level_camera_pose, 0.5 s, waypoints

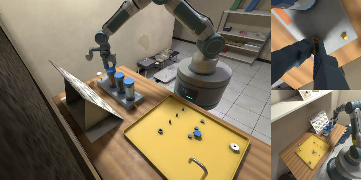R -202 489 789, 0 100 2, -98 0 19, 5. Base. Camera 569, -3 64 77, 100 4 0
R449622447500600502402500519005 B500500500

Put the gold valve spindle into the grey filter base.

R450625447499600500402499519000
